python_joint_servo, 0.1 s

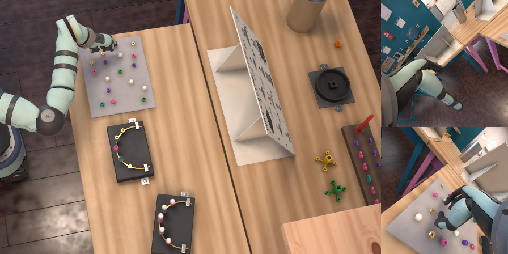R joints 81 58 -59 109 82 -103 107, 584 -159 36, -1 0 -100, 99 -13 0, 11, tips 14 23 90, 14 56 91, 5 37 62. L joints 109 75 -45 104 131 -128 99, 514 227 314, 0 0 -100, -100 0 0, 81, tips 13 10 103, 18 -89 104, 3 -90 105. Torso joints 161. Base. Camera 341 -1144 1874, 21 32 -92, 93 -34 9
right.servo_j([1.422, 1.010, -1.033, 1.903, 1.439, -1.795, 1.867])
right.gripper.move(0.011)
right.move_thumb(0.014, 0.023, 0.090)
right.move_index(0.014, 0.056, 0.091)
right.move_middle(0.005, 0.037, 0.062)
left.servo_j([1.898, 1.315, -0.788, 1.818, 2.293, -2.235, 1.721])
left.gripper.move(0.081)
left.move_thumb(0.013, 0.010, 0.103)
left.move_index(0.018, -0.089, 0.104)
left.move_middle(0.003, -0.090, 0.105)
torso.move(0.161)
base.move(0.000, 0.000, 0.000)

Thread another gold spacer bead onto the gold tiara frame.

right.servo_j([1.416, 0.991, -1.040, 1.896, 1.419, -1.790, 1.876])
right.move_middle(0.005, 0.037, 0.061)
